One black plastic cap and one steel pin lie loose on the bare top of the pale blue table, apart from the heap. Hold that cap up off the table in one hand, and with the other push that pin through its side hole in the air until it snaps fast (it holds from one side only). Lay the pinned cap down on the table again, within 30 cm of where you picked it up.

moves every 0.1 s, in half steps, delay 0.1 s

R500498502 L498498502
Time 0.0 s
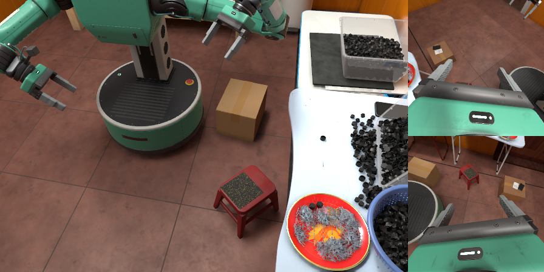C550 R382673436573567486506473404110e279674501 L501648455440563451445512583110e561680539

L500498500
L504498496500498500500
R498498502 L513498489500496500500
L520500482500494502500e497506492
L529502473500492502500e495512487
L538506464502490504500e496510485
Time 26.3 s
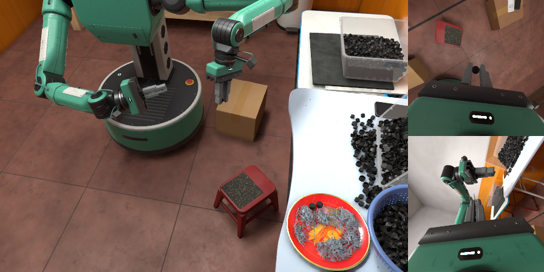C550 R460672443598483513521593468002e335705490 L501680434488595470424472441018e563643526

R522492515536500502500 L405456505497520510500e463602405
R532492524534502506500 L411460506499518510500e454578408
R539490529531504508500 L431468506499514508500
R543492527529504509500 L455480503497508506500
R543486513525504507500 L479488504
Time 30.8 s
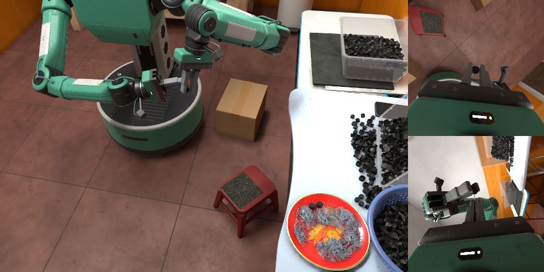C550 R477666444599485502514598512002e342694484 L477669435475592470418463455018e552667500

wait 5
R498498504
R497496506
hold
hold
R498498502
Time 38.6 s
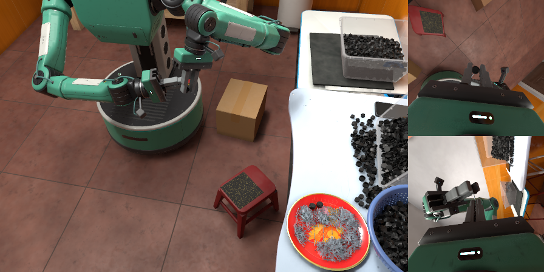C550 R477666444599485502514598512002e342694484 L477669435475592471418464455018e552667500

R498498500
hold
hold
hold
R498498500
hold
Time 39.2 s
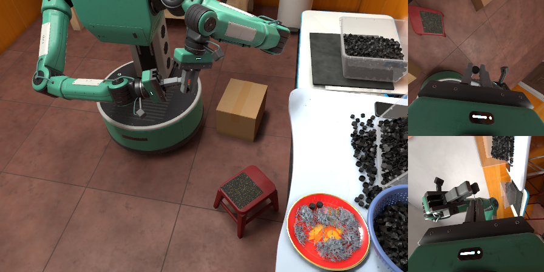C550 R477667444599485502514598512002e342694484 L477669435475592471418464455018e552667500

R500498500
hold
hold
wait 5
R498498500
hold
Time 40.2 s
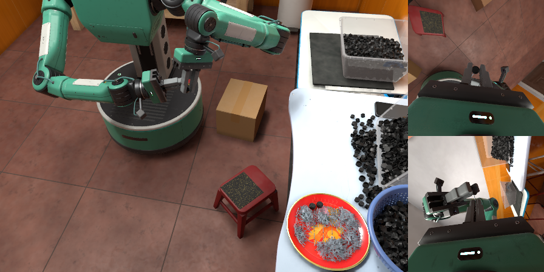C550 R477667443599485502514598512002e342694484 L477669435475592471418464455018e552667500

R500498500
R500498498
R498498498
R498498498
R498498498
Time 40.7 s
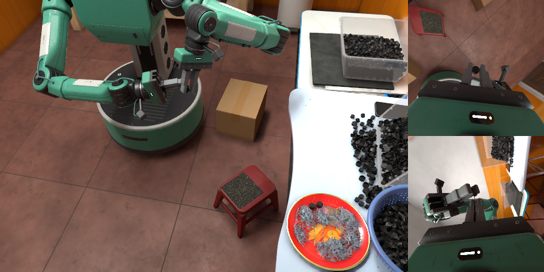C550 R477667443599485502514598512002e343694484 L477669435475592471418464455018e552667500

R498498498
R498498498
R498498496
hold
R500498504
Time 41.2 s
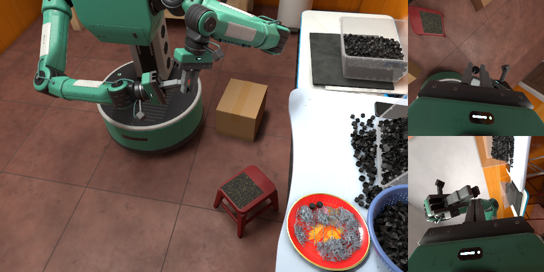C550 R477667441599485502514598512002e343694484 L477669435475592470418463456018e552667500

hold
hold
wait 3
R500498504500498500510
R500498504500498500506
hold
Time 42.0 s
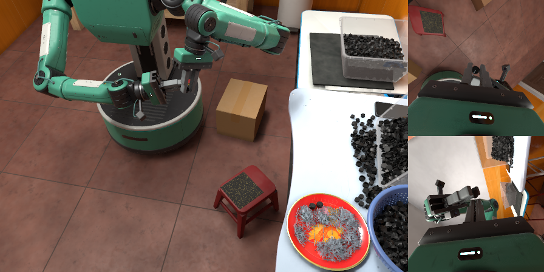C550 R477667442599485501514598512002e343694484 L477669435475592471418464456018e552667500

R498496502500500500497
hold
R497498506
R499498512
R498496514500500500497
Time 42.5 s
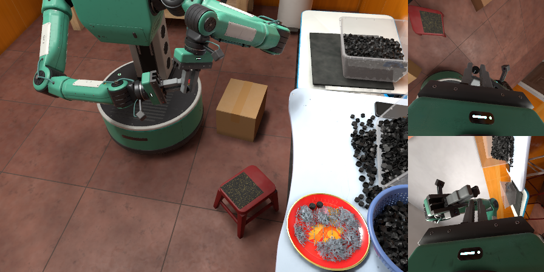C550 R477667442599485502514598512008e343694484 L477669435475592471418463455018e552667500

hold
R500498504500500500497
R500498502
hold
R498498498
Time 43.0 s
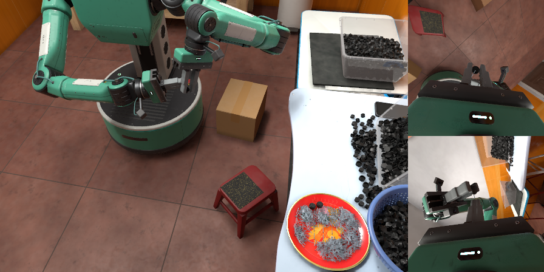C550 R477667444599486502514598512000e342694484 L477669435475592471418464455018e552667500

R499498494
R499498494
R499498494
R499498492
R499498492
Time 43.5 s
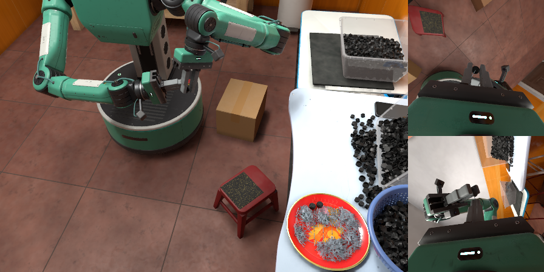C550 R477667442599485502514598512000e343694484 L477669435475592471418463455018e552667500

R499498494
hold
R498500496
R499500494
hold
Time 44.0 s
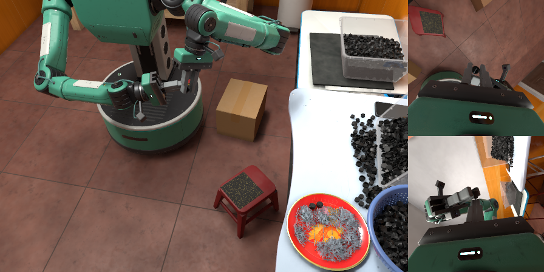C550 R477667441599485503514598512000e344694484 L477669435475592470418463455018e552667500

R498498496
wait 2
R500498500
hold
R498498500 L498498502
R493498505 L498498500
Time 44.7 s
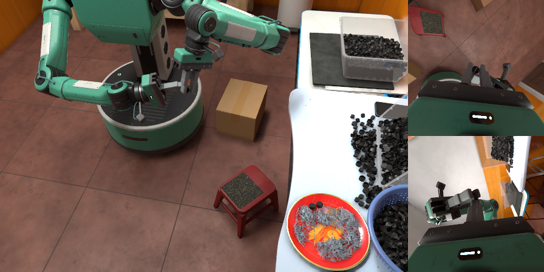C550 R477667440599485503514598512000e344694484 L477669435475592470418463455018e552667500

R487498511500502500510 L501500494
R470500519500500500507 L514504487
R449504524500500500512 L530512481500496498500
R434504529 L555524480498494498500
R430502530498500500516 L575534480498492496500
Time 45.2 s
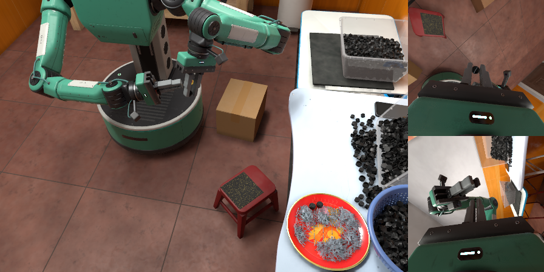C550 R471668443599486502514598512008e336695485 L481671432475592471419464454018e553667502

R436500533 L589538482498492496500
R442500536500498500511 L593542480500492496500
R445498538 L593542480501492494500
R447498538500500498505 L593542480499490494500
R448498536 L593540480498490496500
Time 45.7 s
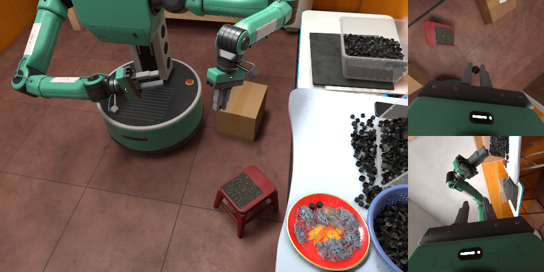C550 R454668452599486502514598512035e318697489 L504683426481593470421467449018e562649521

R452498535 L593540482498492496500
R465498524 L595542481501492494500
R478498516 L595542481501490494500
R489498509 L595544481500490496500
L593542482498490496500
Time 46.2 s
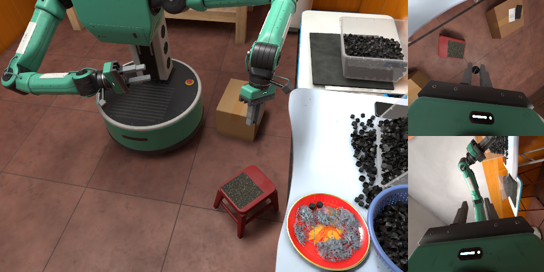C550 R443668459599485501515598512040e306698494 L530695420487594468424470442018e563637527

L593540482501488492500
L593540482501486490500
L595540483502482486500
L599538483504476480500
L599538483505470476500
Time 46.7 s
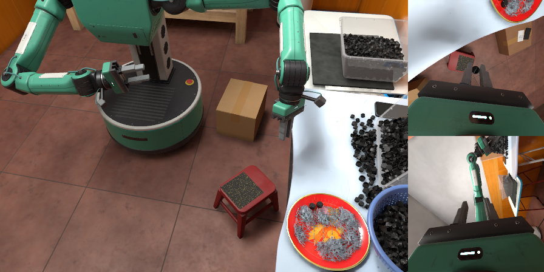C550 R442668459599485502515598512040e306698494 L556707415498595468430476433018e563641525

L599538483505468476500
L594538485505470476500
L584540487505470476500
L561542491504470478500
L539542496504472480500
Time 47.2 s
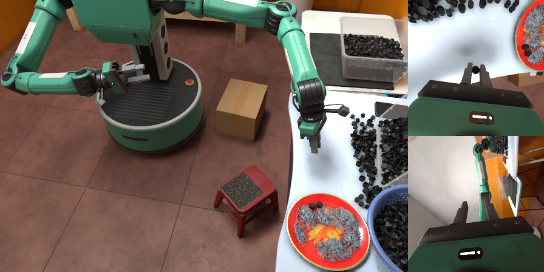C550 R442668459599485502515598512040e306698494 L583719410525594477448493415018e560661516

L518534498502478484500
L504520500501486490500
L500506502
L498500502
hold
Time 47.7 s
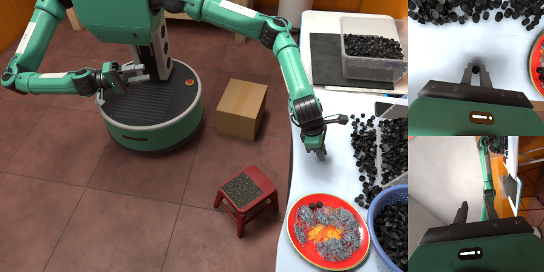C550 R442668459599485502515598512040e306698494 L589727410539591484462501407018e557670511

hold
hold
L498500502
L498502502
L500504502
L500504502
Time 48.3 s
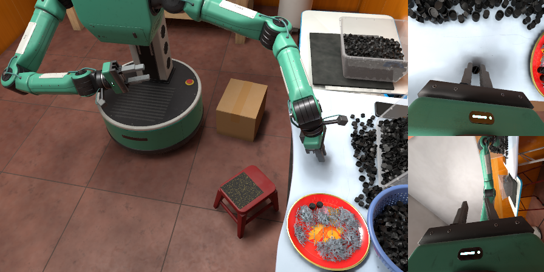C550 R442668459599485502515598512040e306698494 L588728410539591484462500407018e557670511

L498504502
L498502502
L500502502
L500502502
L500498502
hold
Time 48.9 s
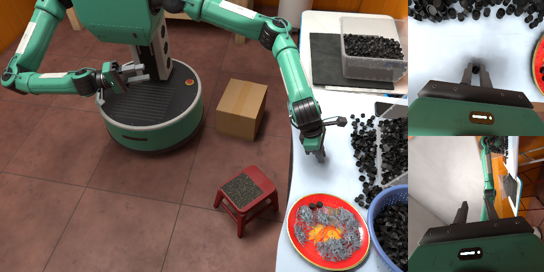C550 R442668459599485502515598512040e306698494 L588730410539591484462500407018e556671511

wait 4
L500498502500500500518
hold
hold
hold
L500496502
L500492502
L498486504
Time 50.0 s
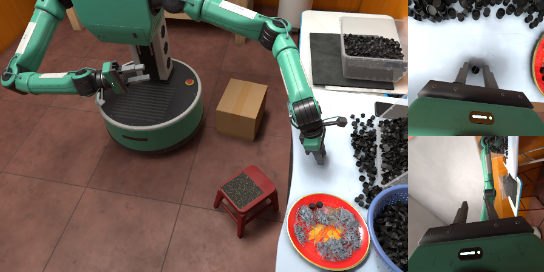C550 R442668459599485502515598512040e306698494 L588730410539591484462500407036e556671510

L494470503
L489456505
L485440506
L483426510
L481416510
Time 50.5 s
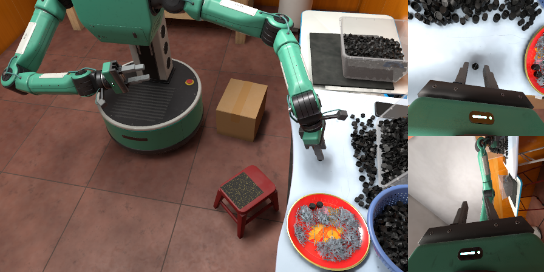C550 R442668459599485502515598512040e306698494 L586721410539591484462500407036e558667512

L479416510
L481432510
L487452507
L494474503
hold
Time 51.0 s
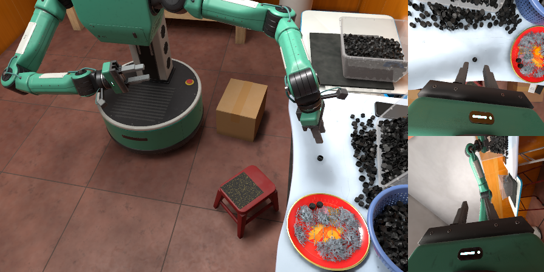C550 R442668459599485502515598512040e306698494 L582702412539591484462500407036e559661514

hold
L500498504
hold
hold
hold
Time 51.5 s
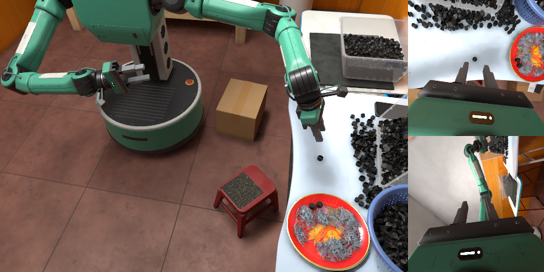C550 R442668459599485502515598512040e306698494 L582701412539591484462500407036e559660514

hold
hold
hold
hold
hold
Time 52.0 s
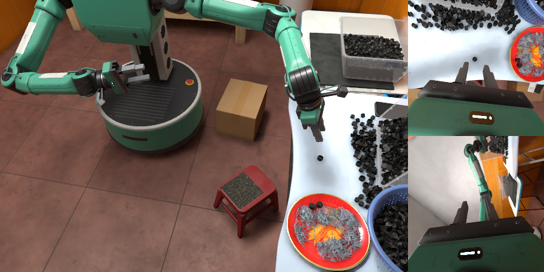C550 R442668459599485502515598512040e306698494 L582701412539591484462500407036e559660514

hold
hold
hold
hold
hold
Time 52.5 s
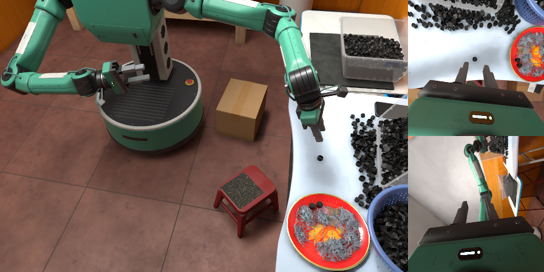C550 R442668459599485502515598512040e306698494 L582701412539591484462500407036e559660514

done
